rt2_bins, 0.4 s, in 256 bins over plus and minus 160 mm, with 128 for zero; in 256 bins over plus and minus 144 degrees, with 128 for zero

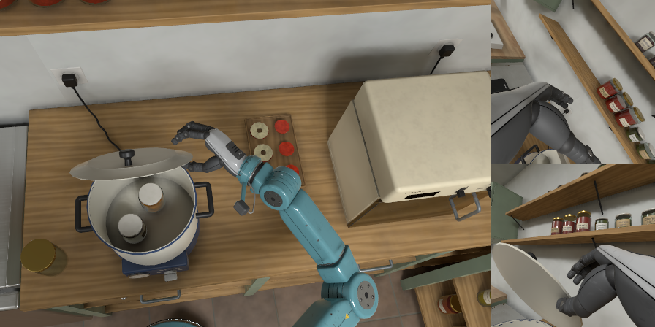R 510 -157 416, 21 83 -51, 79 16 60, 38, tips 15 19 124, 21 72 125, 4 72 125. L 378 178 706, 69 -69 -20, -58 -70 42, 96, tips 15 12 123, 21 -106 124, 4 -106 125. Camera 141 -176 1240, 37 -12 -92, -14 -99 8

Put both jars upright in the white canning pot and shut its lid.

0 86 136 109 124 117 131 163 128 129 128 128 128 128 128 128 128 128 128 128 128 128 128 0 128 128 128 128 128 128 128 128 128
